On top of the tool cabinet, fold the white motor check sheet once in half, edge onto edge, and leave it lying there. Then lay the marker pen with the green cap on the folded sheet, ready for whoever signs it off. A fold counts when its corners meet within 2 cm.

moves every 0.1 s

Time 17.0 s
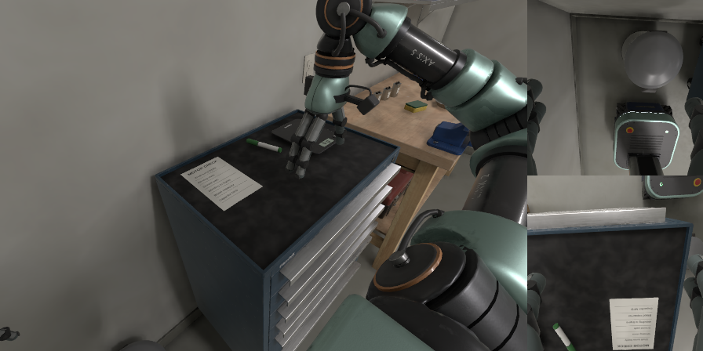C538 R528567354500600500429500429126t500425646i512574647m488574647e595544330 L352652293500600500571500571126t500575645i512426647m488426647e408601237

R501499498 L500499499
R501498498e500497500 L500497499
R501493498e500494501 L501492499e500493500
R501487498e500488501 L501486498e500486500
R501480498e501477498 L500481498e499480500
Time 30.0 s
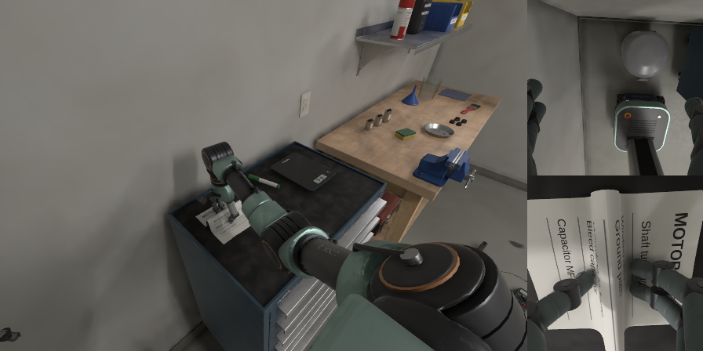C538 R470657397500600501431499572031t500472643i512520645m488520645e515606331 L352653293500600500571500571126t500575645i512426647m488426647e408601237

Rt500506500i500496500m500496500
Rt500504500
Rt500502501i500498501
Rt500500501m500499501
Rt500501501i500498501m500498501
R501501499t500505500i500496500m500496500
R501498499i500495499m500495499
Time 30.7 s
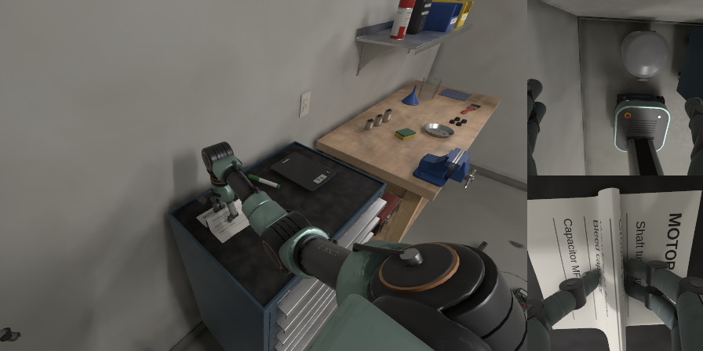C538 R470656397499600501431499572021t500477644i512516646m488516646e515606331 L352653293500600500571500571126t500575645i512426647m488426647e408601237

R501493499t500505499i500495499m500495499
R501487499500499500500t500504499i500495499m500495499
R501481498t500504499
R501478498499499500500i500497500m500497500
R501478499499496499500t500503500i500497500m500498500
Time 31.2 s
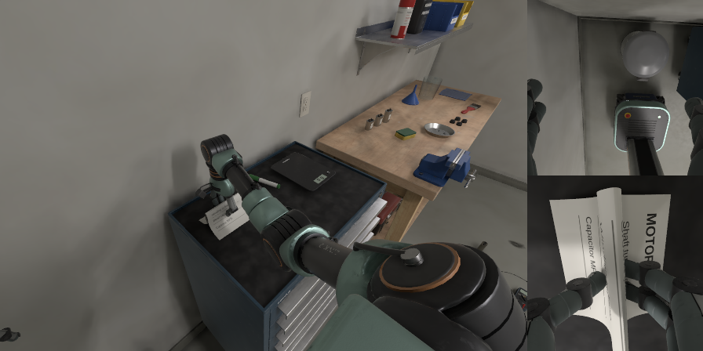C538 R470650397499600500430499571009t500484643i512510644m488509644e515605332 L352653293500600500571500571126t500575645i512426647m488426647e408601236

R502480500500492497500t500503500m500497500
R503485500500486495500i500497500
R503488500499481494500t500503500m500497500
R504491501498476492500i500497500m500497500
R505494501499473491500t500503500
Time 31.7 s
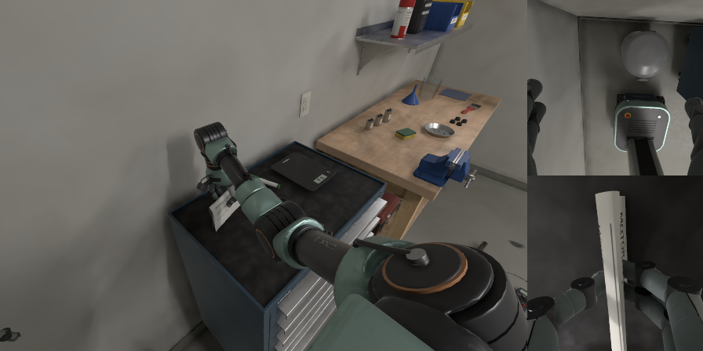C538 R471642398507600500415506552002t500487643i512506645m488506645e511600334 L352653293500600500571500571126t500575645i512426647m488426647e409601236

R505495501499472491500i500497499m500497499
R505495501499473491500t500503499i500497499m500497499
R506495501499472491500
R505495501499472491500
R505495501500471491500i500498500m500498500
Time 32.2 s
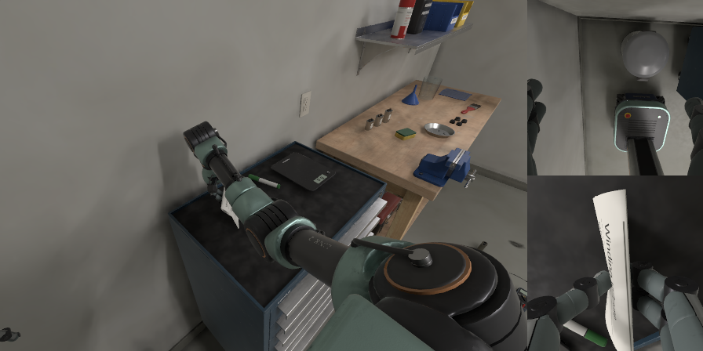C538 R475640400525597507403525496000t500489643i512504644m488504644e507599332 L352653293500600500571500571126t500575645i512426647m488426647e409601236

R505496501500472490500i500498500
R504499500500476490500
R501501499500481491500t500503499i500498499m500498499
R499505497501486492500i500498499
R496509495502491493500
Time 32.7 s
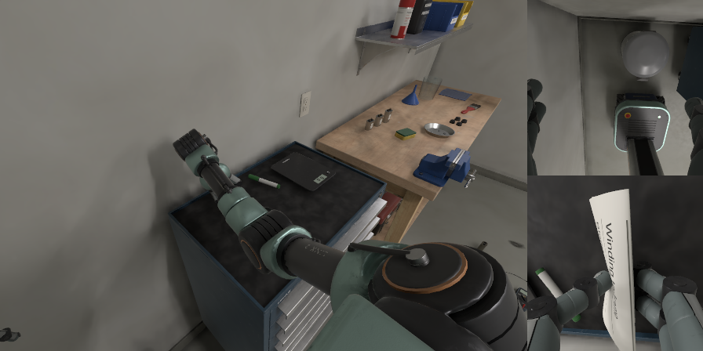C538 R476640400535591519418540459000t500490643i512503644m488503644e504603328 L352653293500600500571500571126t500575645i512426647m488426647e409601236

R494512494503496494500
R492513493503499495500
R491514493503500496500
R490513493502500496500
R491511494502500497500
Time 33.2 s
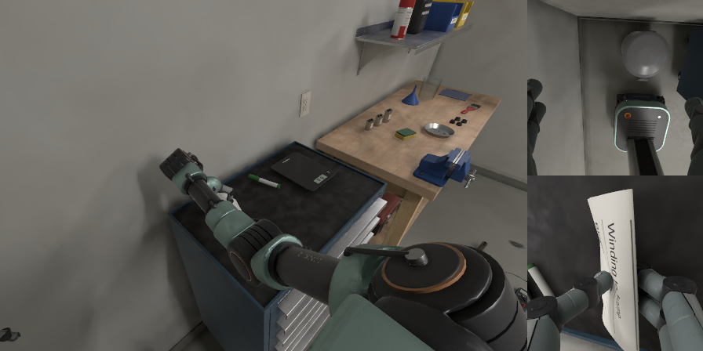C538 R471648398544586525425550458000t500490643i512503644m488503644e499604323 L352653293500600500571500571126t500575645i512426647m488426647e409601236

R493509495501500498500
R496506496501500499500
R498503497
hold
hold
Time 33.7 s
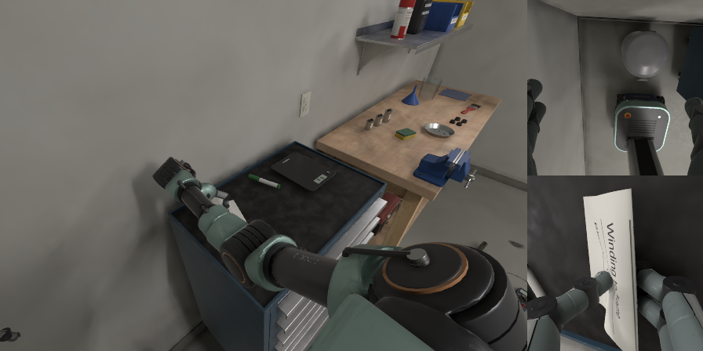C538 R469651397545585526426552458000t500490643i512503644m488503644e497603322 L352653293500600500571500571126t500575645i512426647m488426647e409601236

hold
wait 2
R502499498
hold
hold
R501499499499501502500
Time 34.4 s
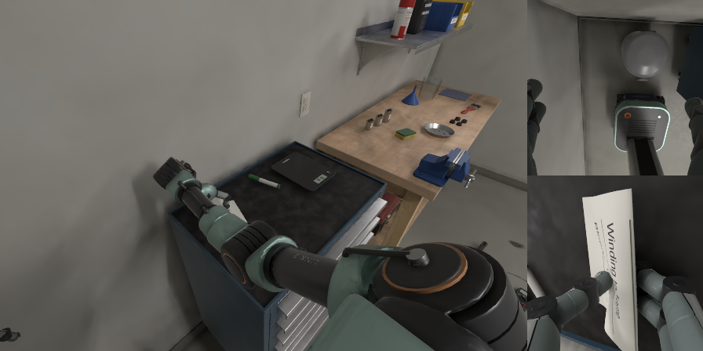C538 R469652396545585526425552458000t500490643i512503644m488503644e497603322 L352653293500600500571500571126t500575645i512426647m488426647e409601236

R501500499497501505500t500499500i500502500m500502500
R501501499495500509500t500491502i500513502m500513502
R501503499493500512500t500483502i500522502m500522502
R501503499492500514500t500483502i500523502m500522502
R501503499492500514500t500488501
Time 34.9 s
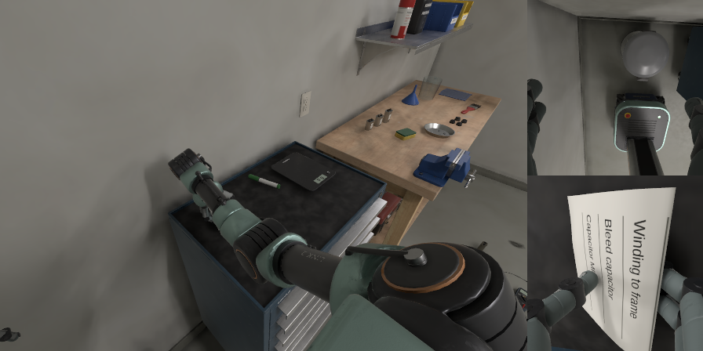C538 R468653396527595515417531454034t500474645i512524647m488524647e502605325 L352653293500600500571500571126t500575645i512426647m488426647e409601236

R501503499492500514500m500508500
R501503499492500513500
R501502499494500510500
R500501498496500507500
R500500498498500504500
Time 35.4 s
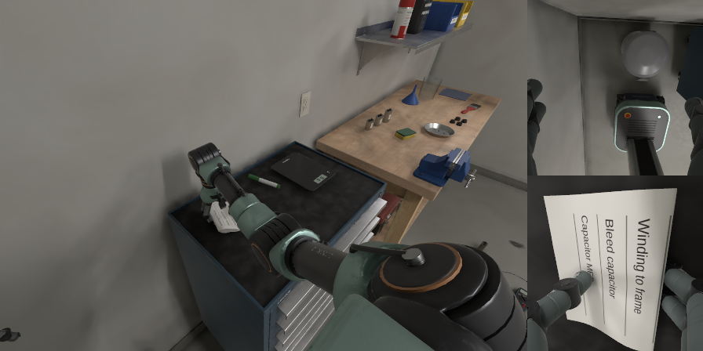C538 R468655396509600505413510452042t500470645i512529647m488529647e510605329 L352653293500600500571500571126t500575645i512426647m488426647e408601236

hold
hold
hold
hold
R497499497498500504500t500492500i500510499m500508500
R494500495497500507500t500485500i500519499m500515500
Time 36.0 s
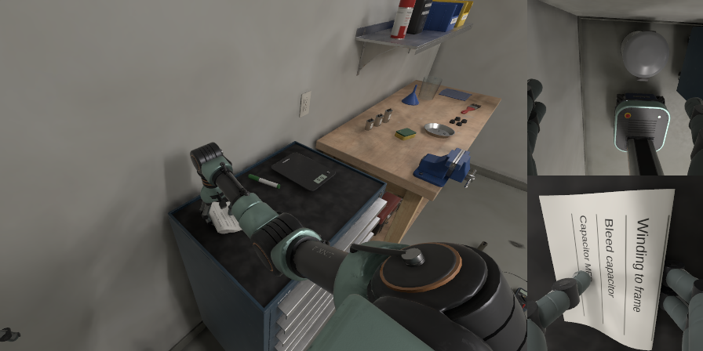C538 R467655395506600503413507452045t500468645i512531647m488530647e511605329 L352653293500600500571500571126t500575645i512426647m488426647e409601236

R494500495497500505500i500515500
R495499495498500503500i500507500
hold
R500498498
R501492498500500499500
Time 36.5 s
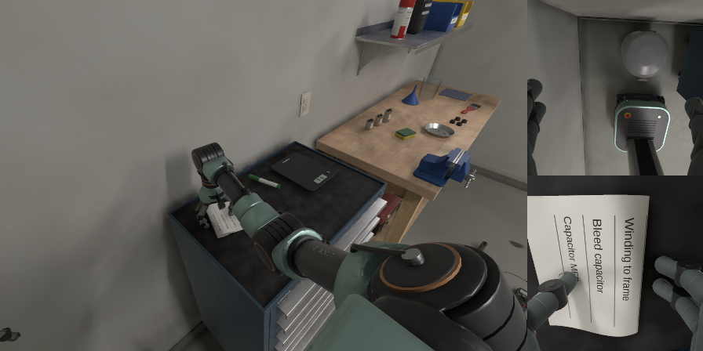C538 R465655394501600500413501452072t500455645i512544646m488544647e511606329 L352653293500600500571500571126t500575645i512426647m488426647e409601236

R501486499501500499500
R501484500
R504485500
R508489503
R512496505
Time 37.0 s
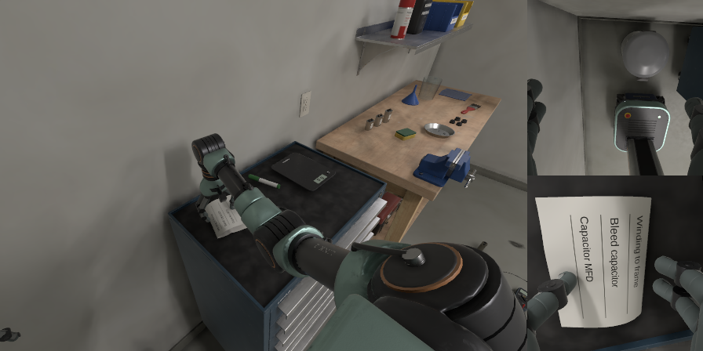C538 R467649395501600501413502452072t500455645i512544646m488544647e512605331 L352653293500600500571500571126t500575645i512426647m488426647e409601236

R513502506
R511508504
R507512502
R504513500
R502512499
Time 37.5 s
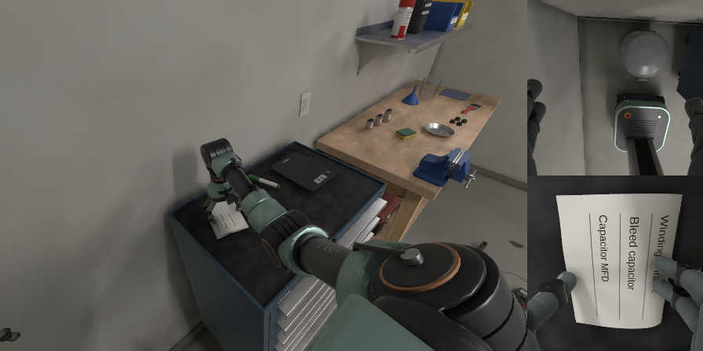C538 R471655397501600501413501452072t500455645i512544646m488544647e515605331 L352653293500600500571500571126t500575645i512426647m488426647e408601236

R501509499
R501504498
R501502498
hold
hold
R501496499
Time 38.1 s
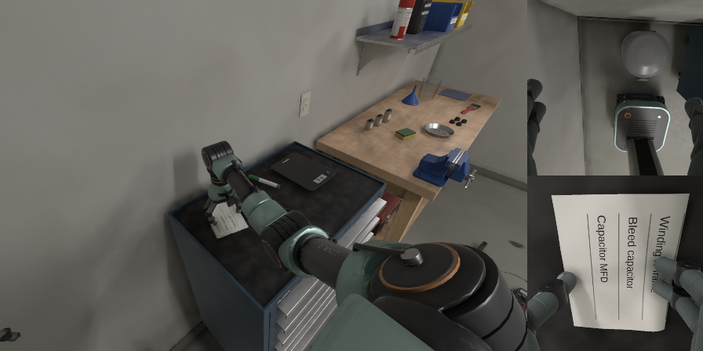C538 R470656398501600501413501451071t500455645i512544646m488543646e515606332 L352653293500600500571500571126t500575645i512426647m488426647e408601237

R501490499
R501482499
R501478499500501499500
R503483500500504500500
R505492503501508501500
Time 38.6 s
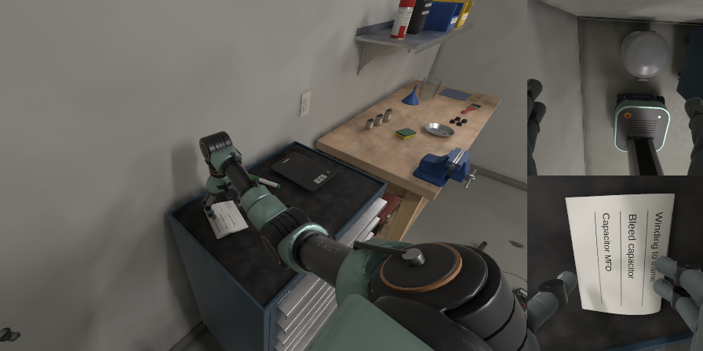C538 R471649398501600501411502454072t500455645i512544646m488544647e515604332 L352653293500600500571500571126t500575645i512426647m488426647e409601236

R509494507501515502500
R512492511501521503500
R516489514501527504500
R518488516501530504500
R520487517501533504500
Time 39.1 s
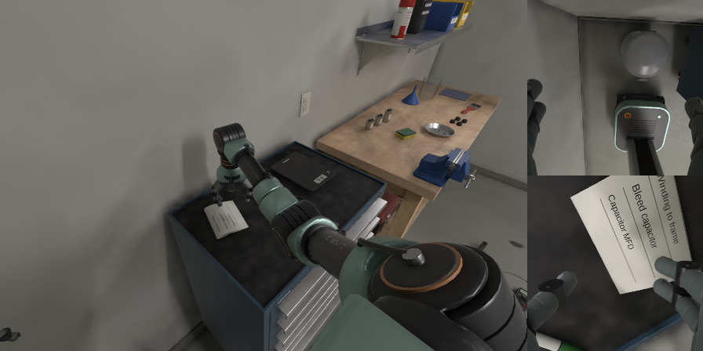C538 R477645404497600503401498489072t500455645i512544646m488544647e521602336 L352653293500600500571500571126t500575645i512426647m488426647e409601236

R520487517502534504500
R519487517502533504500
R519487518502534505500
R519487517502534505500
R519486517501534504500
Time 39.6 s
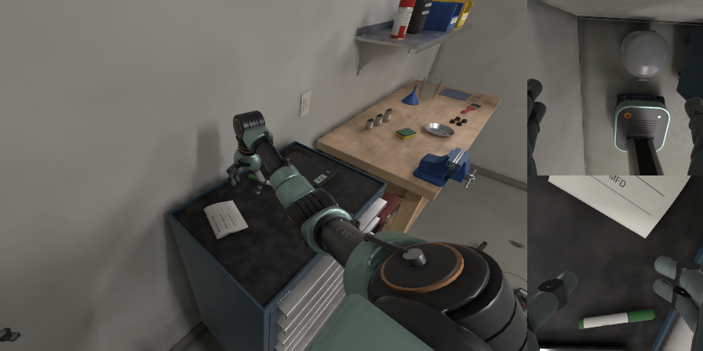C538 R488638415492599510418488556072t500455645i512544646m488544647e529598340 L352653293500600500571500571126t500575645i512426647m488426647e408601236

R519487517501533504500
R519487517502534505500
R519487517502534505500
R519487517502534504500
R518487517502533504500
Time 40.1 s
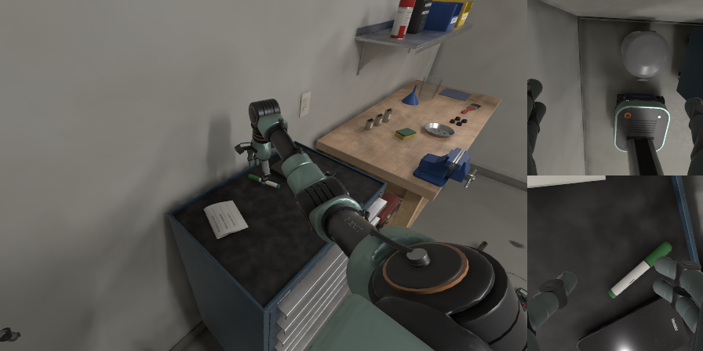C538 R498632426493598517468481593072t500455645i512544646m488544647e533593344 L352653293500600500571500571126t500575645i512426647m488426647e408601236

R519486518502534504500
R519487517501533504500
R517487515501532504500
R515488513502528504500
R513490511502524503500
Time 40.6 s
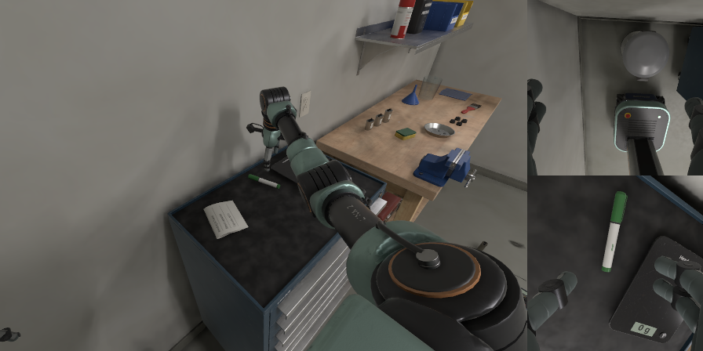C538 R508625436497597523529479594072t500455645i512544646m488544647e533585348 L352653293500600500571500571126t500575645i512426647m488426647e408601236

R510493507501518502500
R506495504501511501500
R503496501501505500500
hold
hold
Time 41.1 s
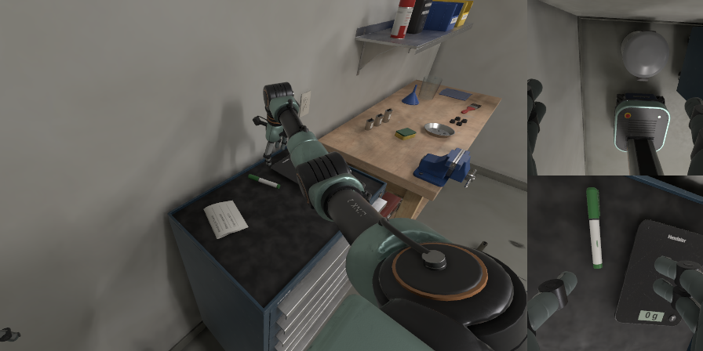C538 R511623439500597524546479586072t500455645i512544646m488544647e532581349 L352653293500600500571500571126t500575645i512426647m488426647e408601236

hold
hold
hold
R499498496
hold
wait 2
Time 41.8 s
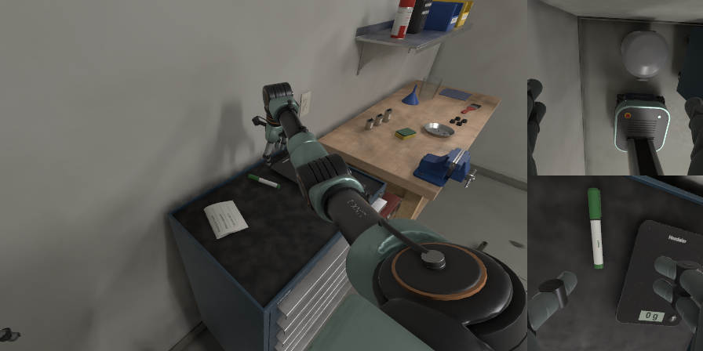C538 R511623439500597524546479586072t500455645i512544646m488544647e532581349 L352653293500600500571500571126t500575645i512426647m488426647e408601236

R500501498e497501501 L501501498e498502501
R500507498e497507501 L501507498e498508501
R500514497e497514501 L500515498e498514501
R500520498e497518500 L500521499e498517501
R500526498e497521500 L500526499e499519501
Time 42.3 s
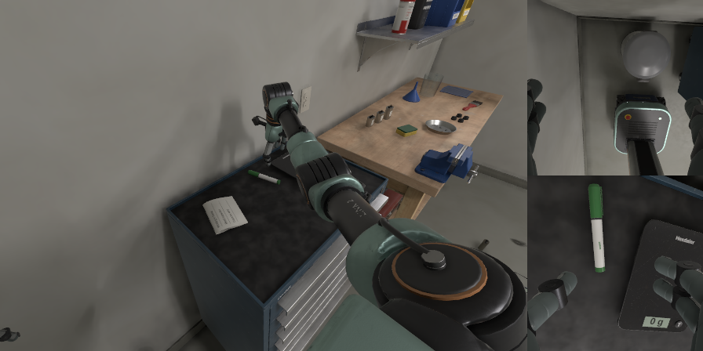C538 R511623439500597524546479586072t500455645i512544646m488544647e532581349 L352653293500600500571500571126t500575645i512426647m488426647e408601236

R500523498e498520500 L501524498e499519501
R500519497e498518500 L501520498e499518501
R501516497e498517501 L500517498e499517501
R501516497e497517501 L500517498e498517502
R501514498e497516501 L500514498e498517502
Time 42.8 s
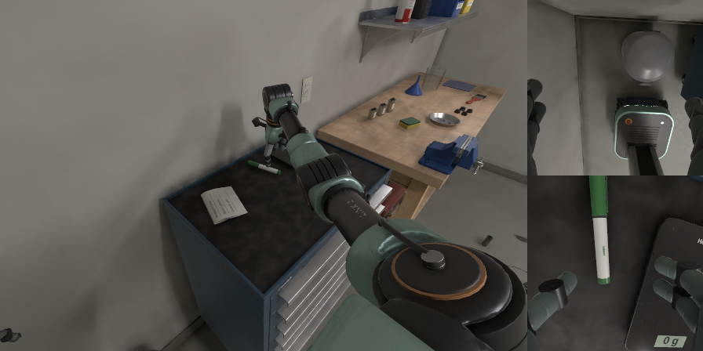C538 R511624439500597524546479586072t500455645i512544646m488544647e532582349 L352654293500600500571500571126t500575645i512426647m488426647e408601236

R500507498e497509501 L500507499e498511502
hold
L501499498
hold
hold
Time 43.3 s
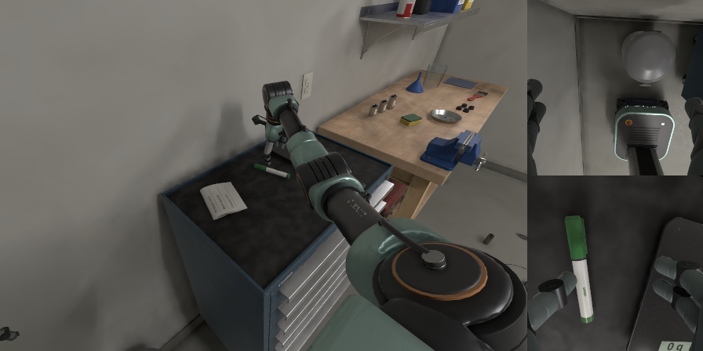C538 R511622439500597524546479586072t500455645i512544646m488544647e532581349 L352652293500600500571500571126t500575645i512426647m488426647e408601236

hold
hold
R500500495499500501500t500502500i500498500m500498500
R501501491498500501500t500510500i500490500m500490500
R502504487496500502500t500512500i500488500m500488500
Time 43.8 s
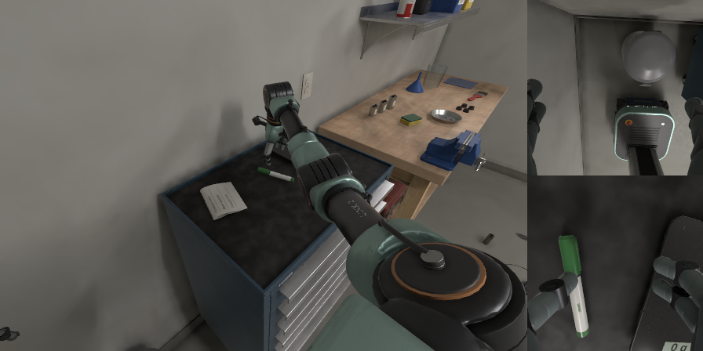C538 R511623437499597523546480586066t500458645i512541646m488541647e533582349 L352652293500600500571500571126t500575645i512426647m488426647e408601236

R501507483495500503500t500512500i500488500m500488500
R501510481494500504500t500504500i500497500m500497500
R502512481494500504500t500507498i500495499m500494499
R502512484495500503500t500503500i500497500m500497500
R501512487496500502500t500504500i500495500m500495500
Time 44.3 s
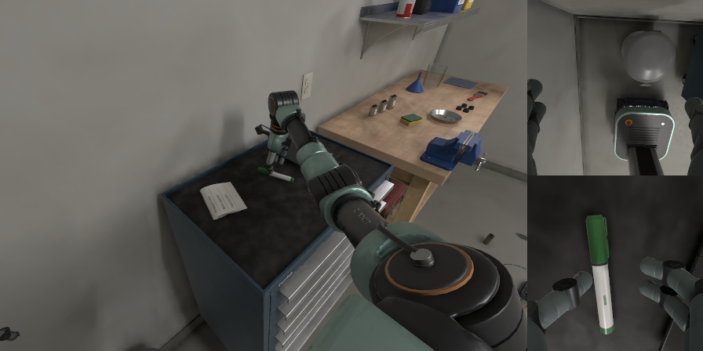C538 R511629429493599513547492588042t500471645i512530646m488530646e539588347 L352652293500600500571500571126t500575645i512426647m488426647e408601236

R500511492t500502501i500496501
R500509496499500501500t500507498i500494499m500494499
R500506497t500501500i500498500m500498500
R501503498
hold
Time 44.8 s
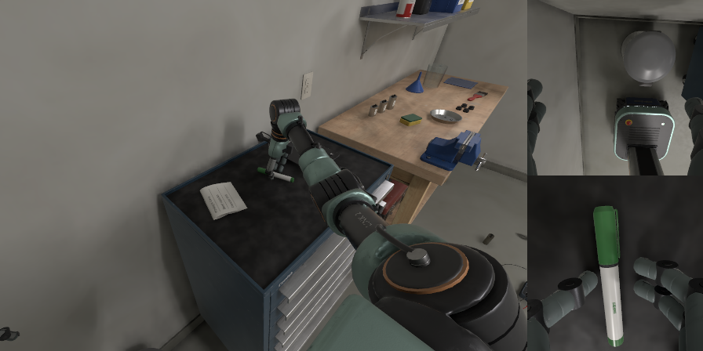C538 R511634427491599510547495588034t500474645i512525646m488525646e540590346 L352652293500600500571500571126t500575645i512426647m488426647e408601236

Rt500498501
R500500498
Rt500498501
Rt500503501i500496500m500496500
Rt500504500
Rt500504500i500496500m500495500
Rt500505500i500496500m500495500
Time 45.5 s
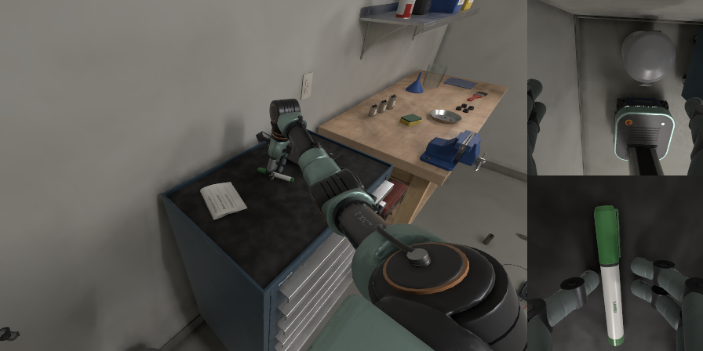C538 R511634427491599510547495588029t500476645i512523646m488523646e540590346 L352652293500600500571500571126t500575645i512426647m488426647e408601237

Rt500505500i500496500m500496500
Rt500505500i500496500m500495500
Rt500505500i500496500m500496500
Rt500505500i500496500m500495500
Rt500505500i500496500m500495500
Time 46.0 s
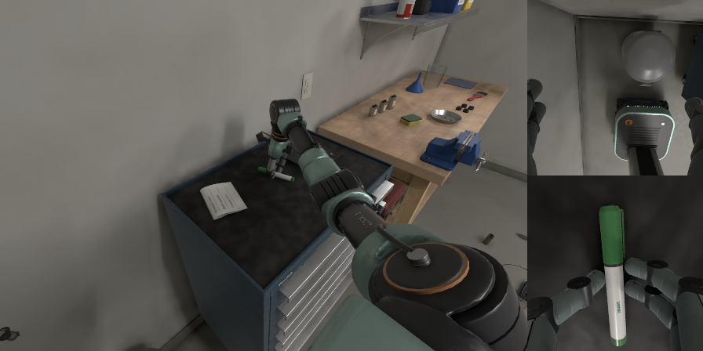C538 R511634427491599510547495588016t500483645i512517646m488516646e540590346 L352652293500600500571500571126t500575645i512426647m488426647e408601237

Rt500505500i500496500m500495500
Rt500499500i500496500m500501500
Rt500502499i500499500m500498499
Rt500506498i500497499m500495498
Rt500510497i500495498m500493498
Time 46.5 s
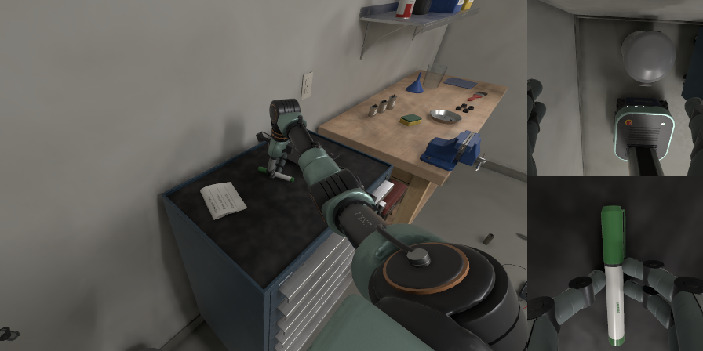C538 R511634427491599510547495588014t500484646i512514647m488514647e540590346 L352652293500600500571500571126t500575645i512426647m488426647e408601237

Rt500510496m500493497
R501497499i500494498m500492498
R500493499t500509497
R500487498m500492497
R499483497
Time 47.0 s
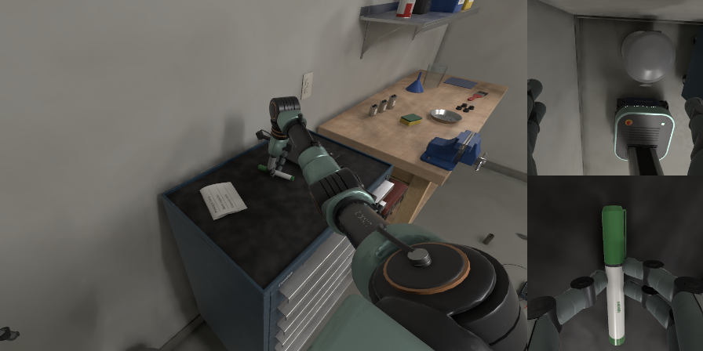C538 R511633427491599510547495588012t500485645i512514647m488514647e540589346 L352652293500600500571500571126t500575645i512426647m488426647e408601236

R494481493500502500500
R488481488500506500500
R478486481500510500500
R469491475500513500500
R460495469500516500500
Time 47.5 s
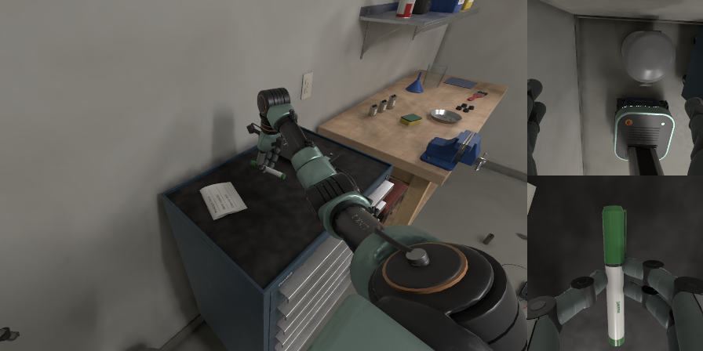C538 R504625421492599511557495582012t500485646i512514647m488514647e537593344 L352652293500600500571500571126t500575645i512426647m488426647e408601236

R456498465500518500500
R455500464500519500500
R456500466500519500500
R462502470500516500500
R471506476500513500500
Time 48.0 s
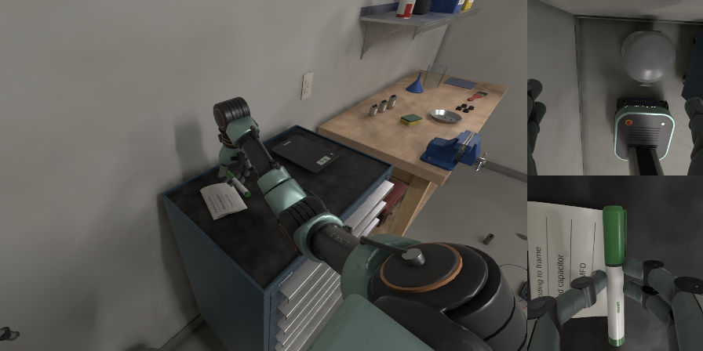C538 R478625403497599514582495556012t500485646i512514647m488514647e522602337 L352652293500600500571500571126t500575645i512426647m488426647e408601236

R481511483499509500500
R489514490500505500500
R496514496
R499513498
R501510499
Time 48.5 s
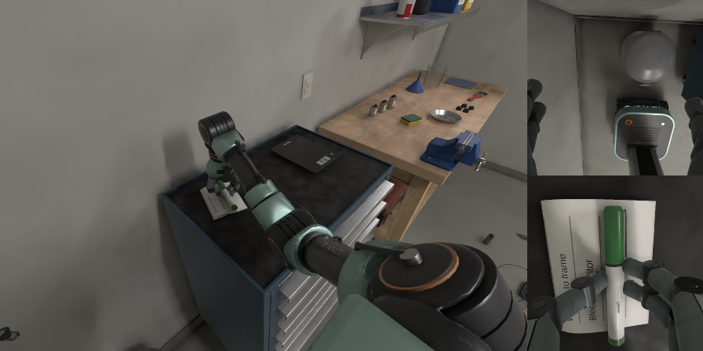C538 R472632398499599514587495549012t500485646i512514647m488514647e518606332 L352652293500600500571500571126t500575645i512426647m488426647e408601236

R501506499
hold
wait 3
R501499499
R501499500
hold
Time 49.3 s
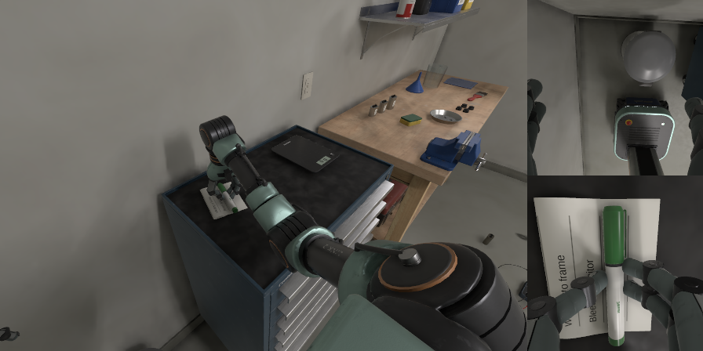C538 R472634398498599514587495549012t500485646i512514647m488514647e518607332 L352652293500600500571500571126t500575645i512426647m488426647e408601236

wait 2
Rt500508497i500495498m500494498
R501498499t500502499i500499499m500499499
R501496499t500495500i500505500m500505500
R501493499t500493500i500506500m500507500
R501488498501500501500t500493500i500506500
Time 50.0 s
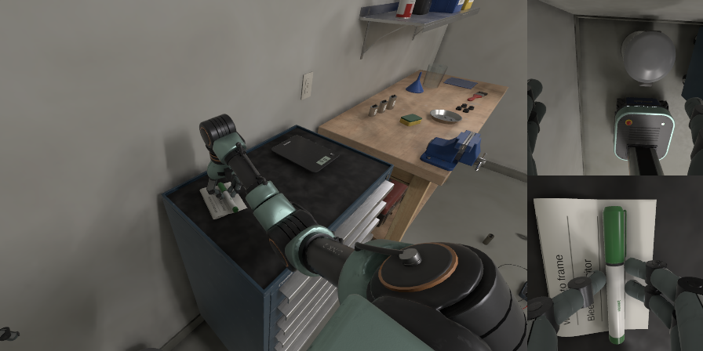C538 R473633398498599514587495549019t500481646i512518647m488518647e518606332 L352652293500600500571500571126t500575645i512426647m488426647e408601236

R503482497502500502500t500496500
R507473496505500504500t500499500i500501500m500501500
R510466496509500506500
R514461495512500508500
R517459494513500510500
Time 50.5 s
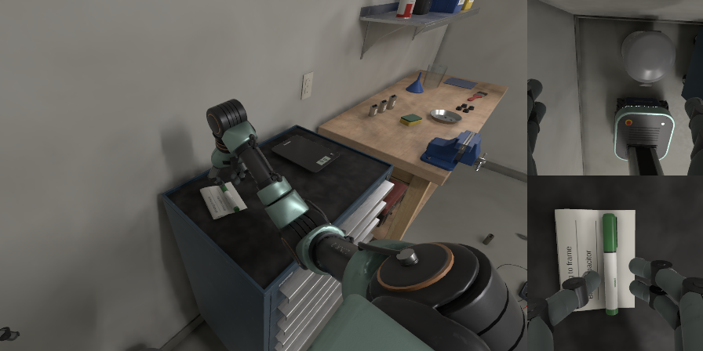C538 R476618397489596527588496548026t500478646i512521647m488521647e527607334 L352653293500600500571500571126t500575645i512426647m488426647e408601236

R516462494513499510500
R513467494511499508500
R509475495508500506500
R505485497505500504500
R502493498
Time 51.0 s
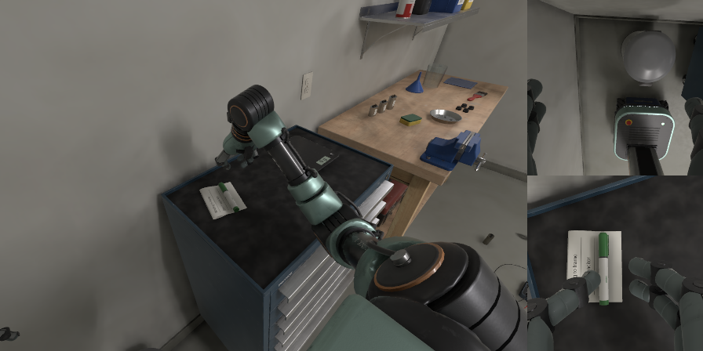C538 R482602396477587544588499548026t500478646i512521647m488521647e543606337 L352652293500600500571500571126t500575645i512426647m488426647e408601237

hold
hold
hold
hold
hold
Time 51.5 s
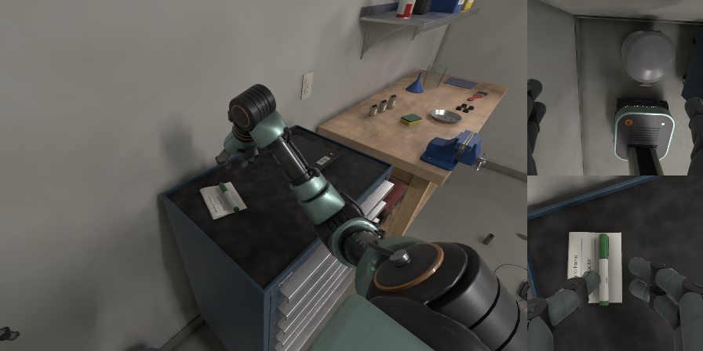C538 R482602395476587544587499548026t500478646i512521647m488521647e543605337 L352652293500600500571500571126t500575645i512426647m488426647e408601236

hold
hold
hold
hold
hold
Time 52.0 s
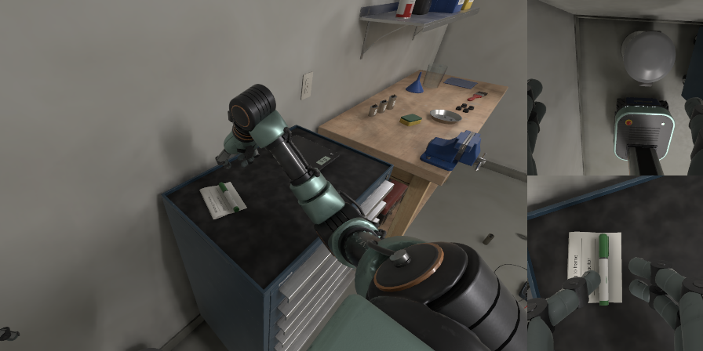C538 R482602395476587544587499548026t500478646i512521647m488521647e543605337 L352652293500600500571500571126t500575645i512426647m488426647e408601236

done
